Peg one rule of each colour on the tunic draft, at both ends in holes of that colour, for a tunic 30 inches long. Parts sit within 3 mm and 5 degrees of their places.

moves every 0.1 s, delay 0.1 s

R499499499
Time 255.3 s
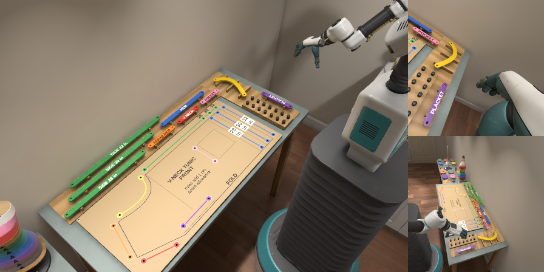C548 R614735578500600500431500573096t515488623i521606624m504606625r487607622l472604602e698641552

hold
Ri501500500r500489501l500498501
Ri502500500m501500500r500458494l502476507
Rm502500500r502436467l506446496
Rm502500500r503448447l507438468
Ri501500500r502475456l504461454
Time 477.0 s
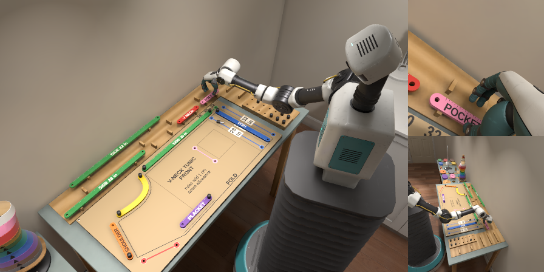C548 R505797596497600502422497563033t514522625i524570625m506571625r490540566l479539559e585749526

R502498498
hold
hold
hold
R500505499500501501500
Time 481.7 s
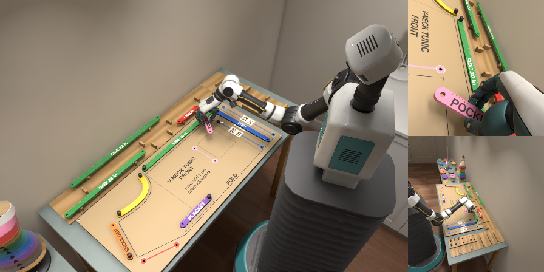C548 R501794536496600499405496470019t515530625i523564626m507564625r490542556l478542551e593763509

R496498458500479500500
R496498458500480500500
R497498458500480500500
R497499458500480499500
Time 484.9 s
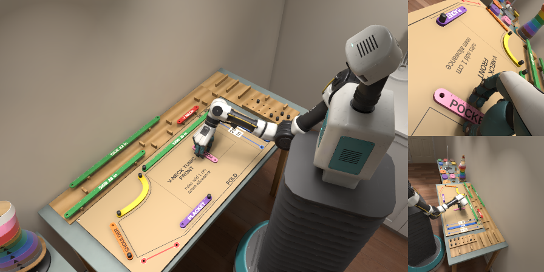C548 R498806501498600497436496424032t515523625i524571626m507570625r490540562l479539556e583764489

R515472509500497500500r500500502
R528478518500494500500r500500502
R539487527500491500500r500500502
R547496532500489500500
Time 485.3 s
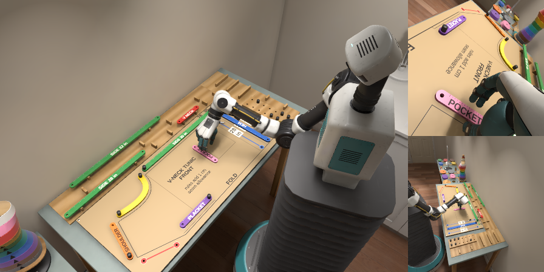C548 R504797505497600497438496421031t515523625i524570625m507570625r490540564l478539559e586765493

R549499534500488500500
R549499533500487499500
R549499533500488499500
R549499532500488500500
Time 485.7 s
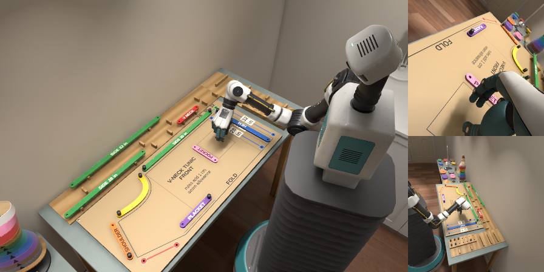C548 R522796519498600497452496413031t515523625i524570625m507570625r490540566l478539559e602765510

R549499533500488500500
R548499533500488500500
R549499534499488499500
R549499533499488499500
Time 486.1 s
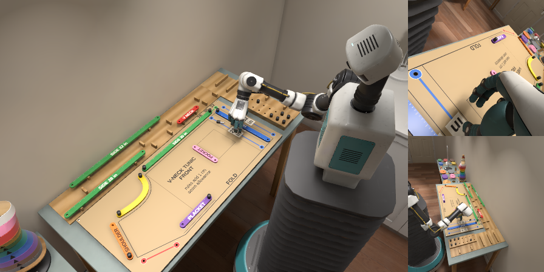C548 R542796532498600497467496406031t515523625i524570625m507570625r490540566l478539559e620758528

R548499533500488500500
R548499533500488500500
R548499533500488500500
R547498533500488500500
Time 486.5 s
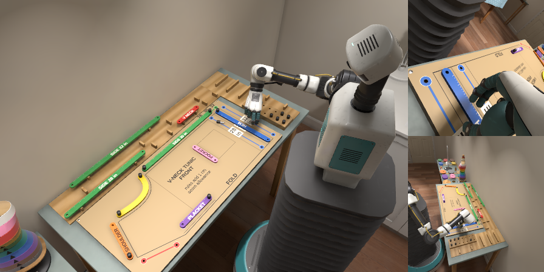C548 R561796546499600496483496402031t515523625i524570625m507570625r490540566l478539559e635744542

R545499531500489500500
R536500525500491499500
R525504517500494499500
R514504508
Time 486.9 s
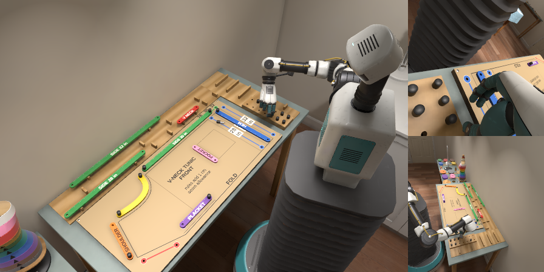C548 R579796559499600496498496400031t515523625i524570625m507570625r490540566l478539559e643729550

R506502502
R501499500501499500500
hold
hold
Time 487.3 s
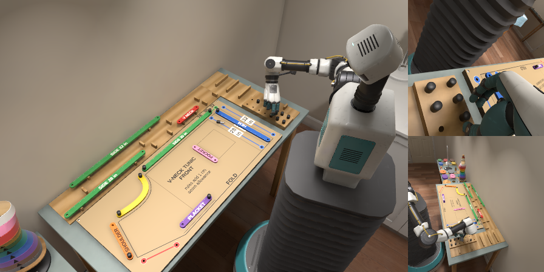C548 R582798561500600496501496400031t515523625i524570625m507570625r490540566l478539559e644728550

hold
hold
R499499499
hold
hold
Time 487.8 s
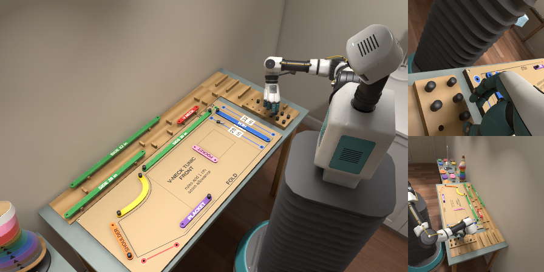C548 R582798561499600496501496400031t515523625i524570625m507570625r490540566l478539559e644728550

hold
Rt500505499i500497500m500495500
hold
Rt500505500i500497501
Rt500501500i500501500m500499500
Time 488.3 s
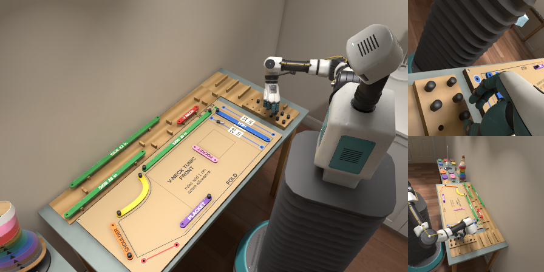C548 R582798561499600496501496400024t515527624i524567625m507566625r490540566l478539559e644729550

Rt500505499i500498499m500498499r500501499l501500499
Rt500501500i500498500m500499500r500501500l501500500
Rt500505499i500496500m500497499r500500499l501501499
Rt500508498i499495499m499495499r500500497l500500498
Rt500498500i500499500m500501500r500500501l500500501
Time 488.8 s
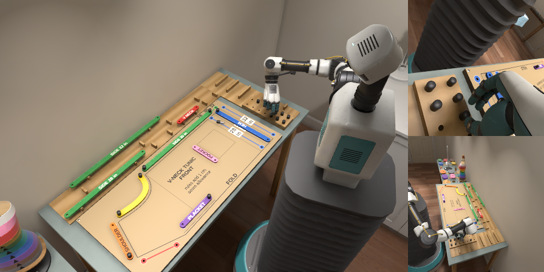C548 R582798561500600496501496400017t515532624i524564625m507563625r490540565l479539559e644729550

Rm500503501
Ri501503501r500500502
R499499499t500497501
R499505499i500501500
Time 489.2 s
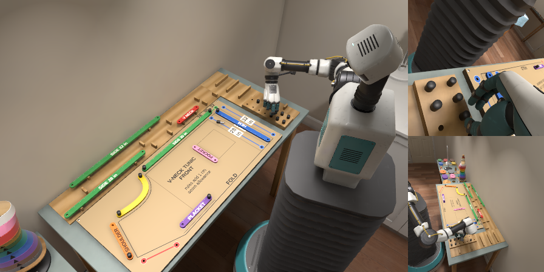C548 R582798561500600496501496400020t515529624i524564625m506565625r490540566l479539560e644729550

R499511499500500499500
R500515499
R500513499
R500507499
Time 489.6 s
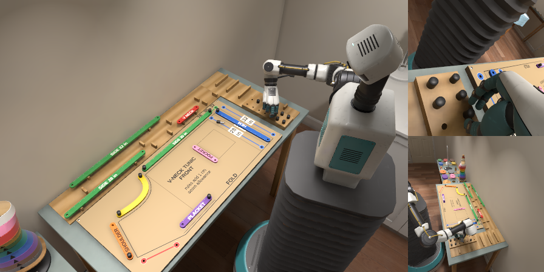C548 R582803561500600496501496400022t515528624i524565625m506565625r490540566l479539560e642734548

hold
hold
Rt500505500i500496500m500495500
hold
Rt500505500i500496500m500495500
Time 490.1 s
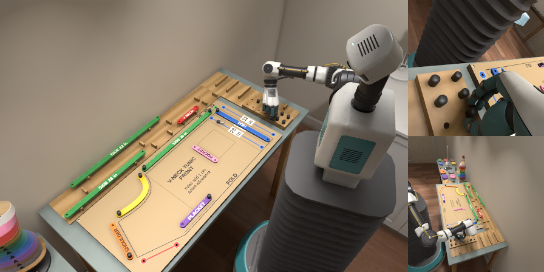C548 R582804561500600496501496400017t515530624i524563625m506563625r490540566l479539560e641736547

Rt500504500i500495500m500496500
Rt500501500i500499500m500499500
Rt500504499i500499500m500498499l500500499
Rt500508497i499498499m500497498r500500497l500500497
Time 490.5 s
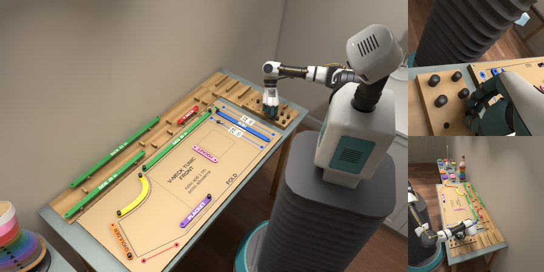C548 R582804561500600496501496400011t515533625i524560625m506559626r490540566l479539560e642736547

Rl501500497
Rt500508498i499496499m500495499r500500497
Rm500495498r500500497l501501497
R499497499
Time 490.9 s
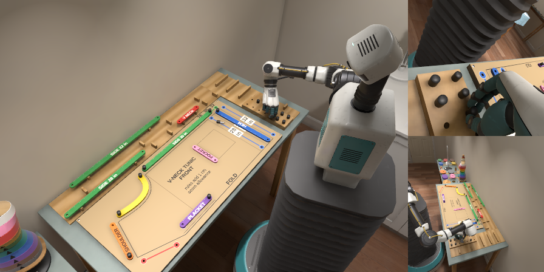C548 R582804561500600496501496400009t516535624i523559625m507559625r490540563l479539557e642736547

R500488499r500500497
R499477499r500500497l500500498
R497468497t500509497l500500498
R491466494500502500500i500496498r500501497l500500498
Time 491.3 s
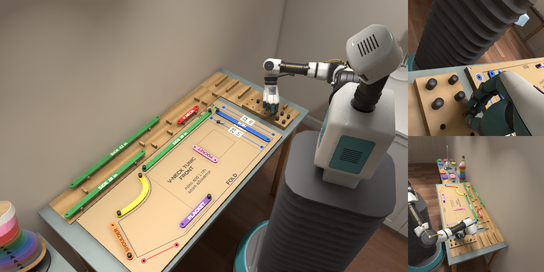C548 R582799561500600496501496400009t516535624i523559625m507558625r490540559l479540554e643732549

R476475487500505500500m499495498l500501498
R461487479500508500500
R449495473499510500500i499496499r499501499
R447497472500511500500t500509497l500501499
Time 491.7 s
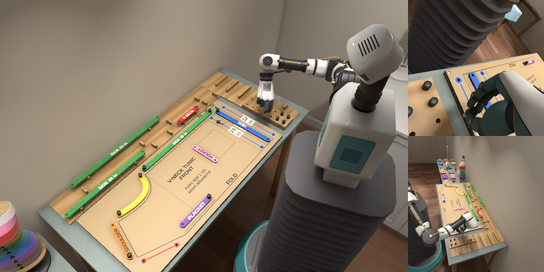C548 R571791555500600496493496400008t516535624i524559625m506558625r491541557l479541551e641730550

R447498472500512500500r499501499
R448499472500512500500r500502499
R447499472500511501500t500510497m500494498
R448499472501511501500
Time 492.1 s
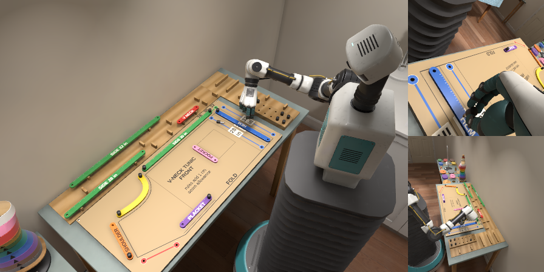C548 R550791545500600496478496403008t515536624i524559625m506558625r490543556l478542551e626748540

R448499472501511500500
R448499472500511500500
R447498471500511500500
R448498472501511500500
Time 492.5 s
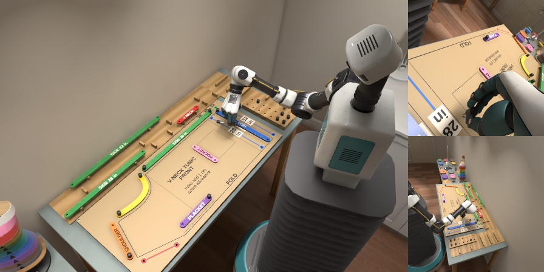C548 R529791534499600496463496407008t515536624i524559625m506558625r490543556l478542551e606758526

R449498472501511501500
R449498472501512501500
R449498472500512501500
R449498472500511500500
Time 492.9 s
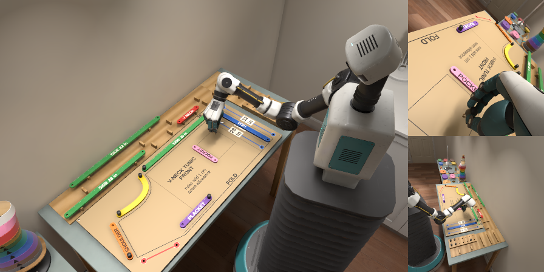C548 R508791523499600496449496414008t515536624i524559625m506558625r490543556l478542551e588759512

R451499473501510500500
R456500476501509501500
R470506483501507501500
R484510491
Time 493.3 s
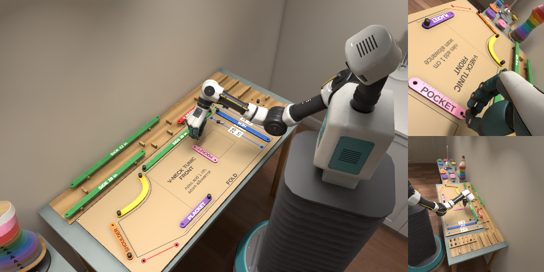C548 R489791513499600496438496422008t515536624i524559625m506558625r490543556l478542551e573755500

R495509496
hold
hold
hold
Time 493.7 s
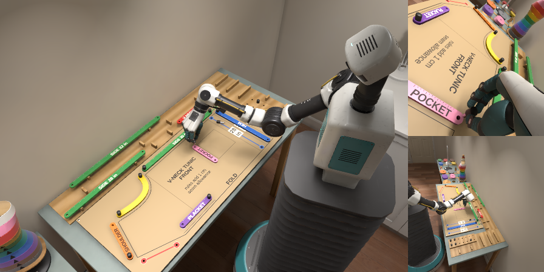C548 R487795512498600497437497423008t515536624i524559625m506558625r490543556l478542551e570753498

hold
hold
hold
R502498499
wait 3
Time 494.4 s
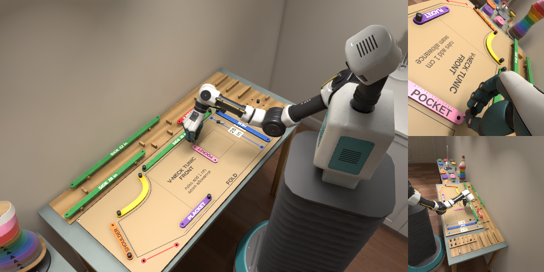C548 R487794511498600497437496423008t515536624i524559625m506558625r490543556l478542551e570754498

hold
R500501498
R500503498
R501504498
R501504498
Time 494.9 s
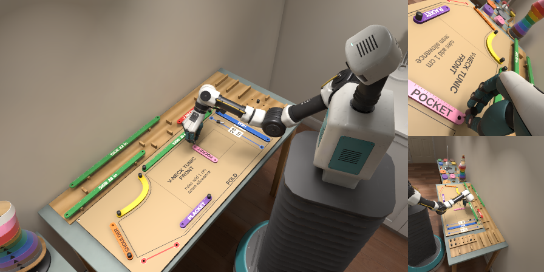C548 R487796511498600497437497423008t515536624i524559625m506558625r490543556l478542551e570754498

R501504498
R501504498
R501504498
R500504499500500501500
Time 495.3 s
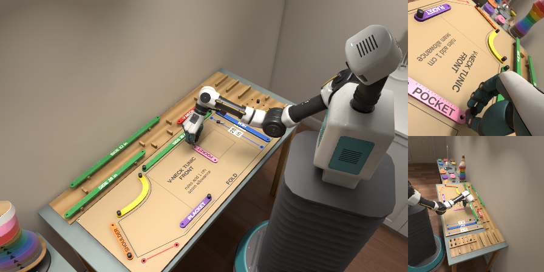C548 R487798511498600497437497423008t515536624i524559625m506558625r490543556l478542551e571754497

R500504499
R501504499
R501504499
R500504499
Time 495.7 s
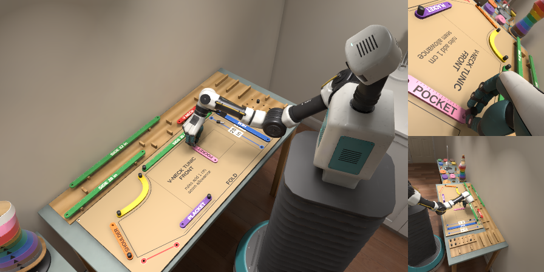C548 R487800511498600497437496423008t515536624i524559625m506558625r490543556l478542551e571754497

R500503499
R501503499
R501504499
R501505499
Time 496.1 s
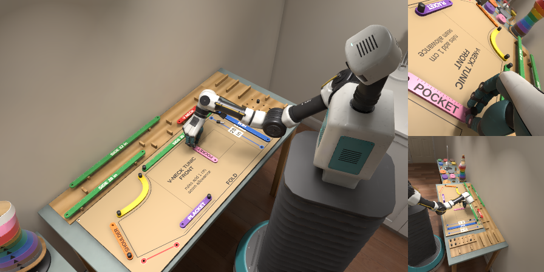C548 R487802511497600497437496423008t515536624i524559625m506558625r490543556l478542551e571754497

R500504499
R500503499
R501501499
R501500499
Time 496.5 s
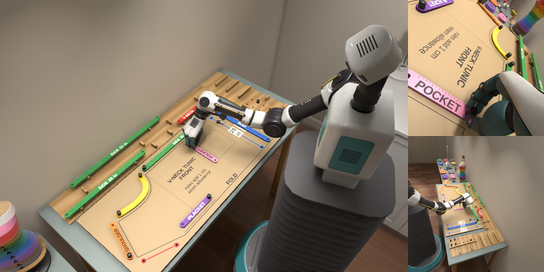C548 R487804511497600497437496423008t515536624i524559625m506558625r490543556l478542551e571754497

R501498499
R500498499
hold
hold
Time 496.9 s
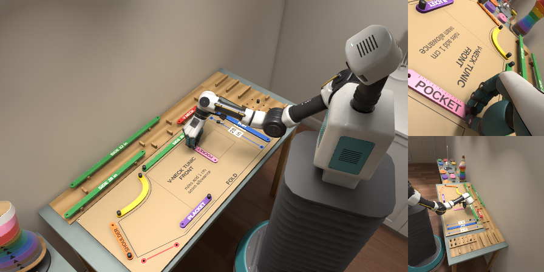C548 R487804511497600497437496423008t515535624i524559625m506558625r490543556l478542551e571754497

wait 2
Rt499509497m500494497
Rt500505499i500498500m500497499
Rt501500500i500500501m499500500
Rt500498500i500502500m500502500
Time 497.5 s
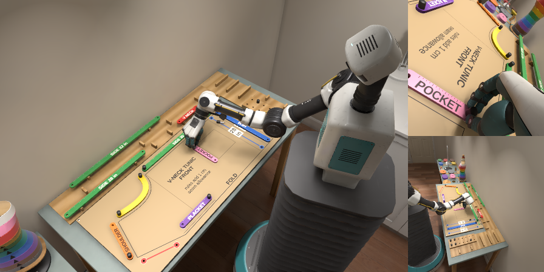C548 R487804511497600497437496423008t515535624i524559625m506558625r490543556l478542551e571754498

Rt500496500i500505500m500504500
Rt500496500i500505499m500505500
Ri500503500
Rt500498500m500503500r500498504l500499504
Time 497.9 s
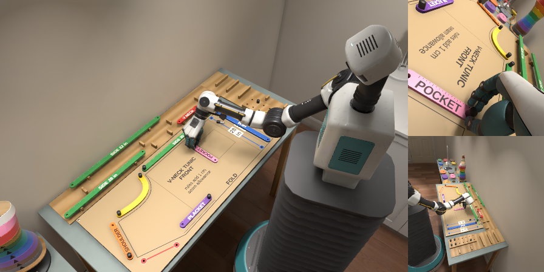C548 R487804511497600497437496423016t515531624i524563625m506562625r490543556l478542551e571754497

Ri500501500l500499503
R501493499r500498507l501498506
R502483499r500500504l500499503
R507477504r500500504
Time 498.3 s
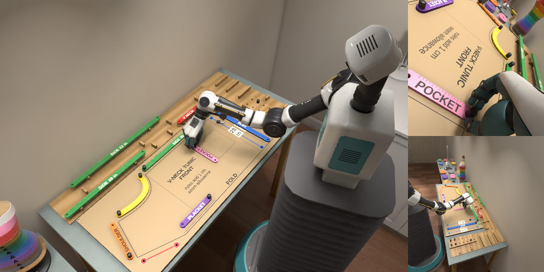C548 R487804511497600497437496423020t515530624i524564625m506565625r490541560l478540554e571754497

R517477514r500500502l500500502
R529484525r500500502
R537492533r500500502
R541497536l500500502
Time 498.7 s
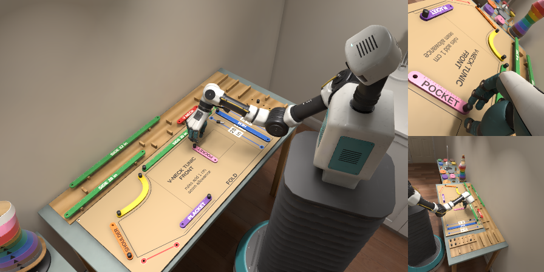C548 R493796516497600497437496423020t515530624i524565625m506565625r490541564l478540558e576757501

R542498537r500499501
R543498537l501500501
R543499537
R542499537
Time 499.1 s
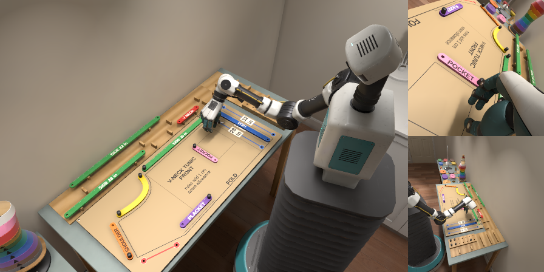C548 R509796532497600497437496423020t515530624i524565625m506565625r490540566l478539559e591759515

R542498537
R542498537
R542498536
R543499537
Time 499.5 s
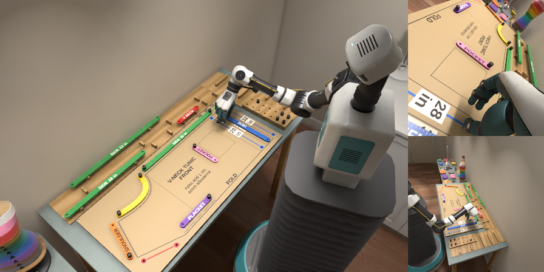C548 R526796547497600497437496423020t515530624i524565625m506565625r490540566l479540559e608756529

R543499537
R543499537
R542498537
R542498537
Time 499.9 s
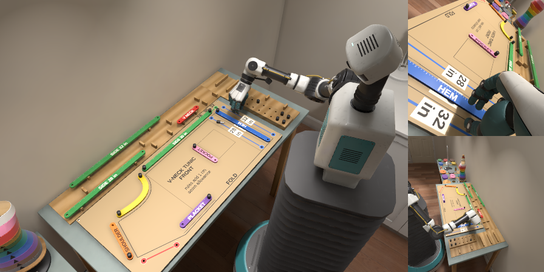C548 R543796562497600497437496423020t515530624i524565625m506565625r490540566l479540559e623746541

R542498537501501499500
R540498536
R538498534
R531500527
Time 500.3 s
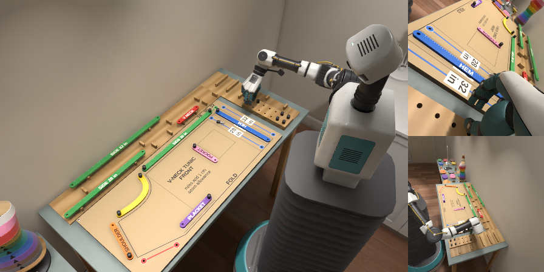C548 R559796578498600498436497423020t515530624i524565625m506565625r490540566l479540559e633735549

R522503518
R512504508
R504502502
hold
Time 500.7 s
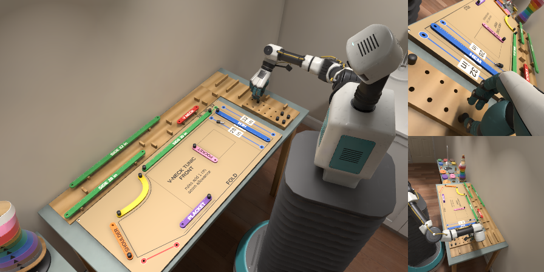C548 R569797586498600497436497423020t515530624i524565625m506565625r490540566l479540559e634731551

hold
hold
R500505500500499500500
R499513501
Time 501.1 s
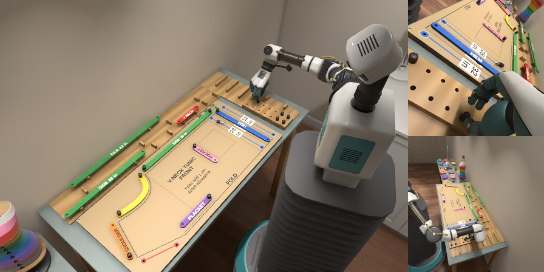C548 R569797586498600498436497423020t515530624i524565625m506565625r490540566l479540559e634731551

R499517500
R499514499
R500508498500500500500
R500502498
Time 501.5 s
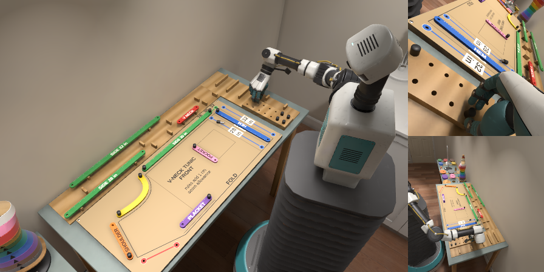C548 R568803587498600497437497423020t515530624i524565625m506565625r490540566l479540559e630735549

hold
hold
Rt500505500i500496500m500495500
hold
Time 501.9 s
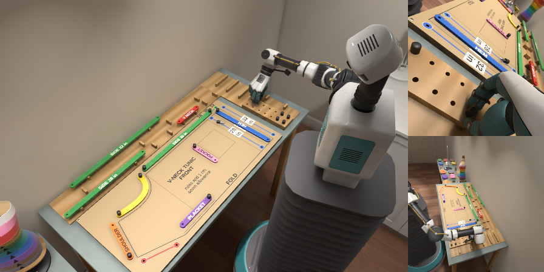C548 R568804587498600497437496423020t515530624i524565625m506565625r490540566l479540559e629736549

Ri500496500m500495500
Rt499504500i500496500m500496500
Ri500496500
Rt500503499i499499500m500498499
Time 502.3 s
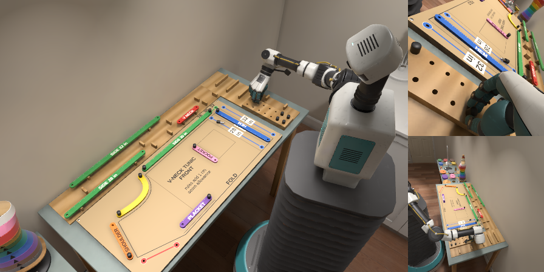C548 R568804587498600497437496423011t515534625i524560625m506559626r490540566l479540559e629736549

Rt501508497i499499499m500497498r500500497l500500498
Rt501509497i499498499m500496498
Rt501510497i499496499m500494498r500500497l501500497
Ri499495499r500500497
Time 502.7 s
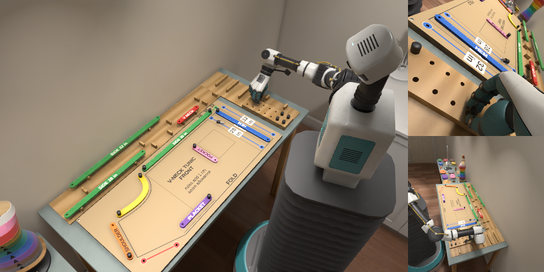C548 R568804587498600497437496423009t516536624i523560625m506559625r490540563l479540557e629736549

Rr500500497l501500498
Rr500500497l500500498
R500492499
R500481499r500500497l500500498
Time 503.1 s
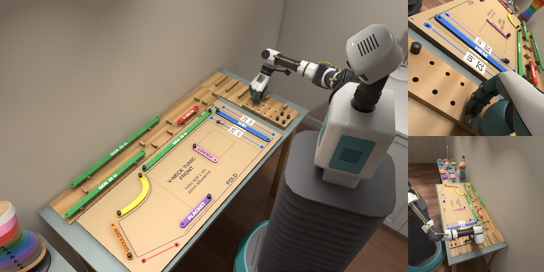C548 R568804587498600497437496423008t516536624i523559625m506559626r490540560l479540555e629736549

R499470498
R496465494r500501498l500501498
R487470484
R474481471
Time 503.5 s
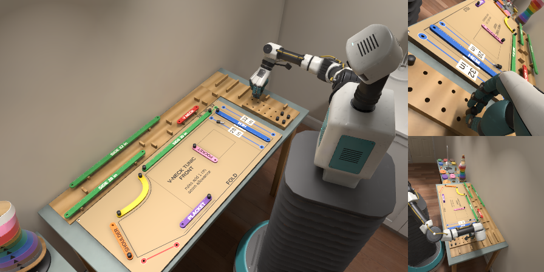C548 R567793586498600497437497423008t516536624i523559625m506559626r491540558l479540553e634730551

R463492461r499501499l500501499
R458497456
R457498455
R457498456i500496498r500501499
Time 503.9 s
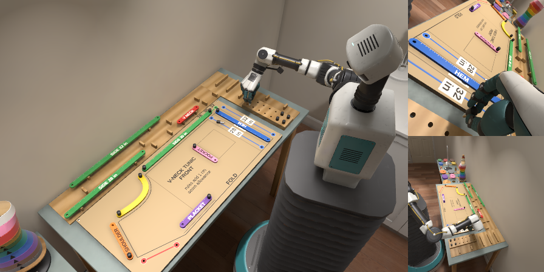C548 R553791571498600497437497423008t516536624i523559625m506559626r490541557l478541552e633734549

R458498456500500501500
R457499455
R459499456
R458498456
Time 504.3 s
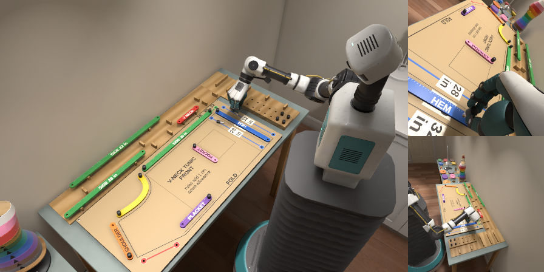C548 R536791554497600497437496423008t516536624i524559625m506558626r490542556l478541551e622748540

R458498456
R458498456
R458498456
R458498456
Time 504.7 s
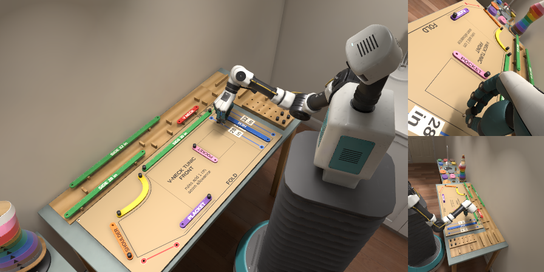C548 R519791536497600497437496423008t516536624i524559625m506558626r490542556l478541551e604758525

R458498456
R459498456
R459498456
R459498456
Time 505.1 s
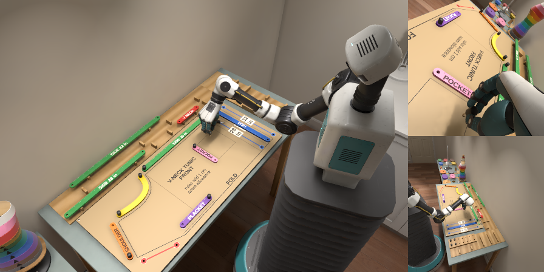C548 R503791519498600497437496423008t516536624i524559625m506558626r490542556l478541551e586761507

R460498457t500510497i499496499m500494497r500501499
R462498460
R468498466
R476498474
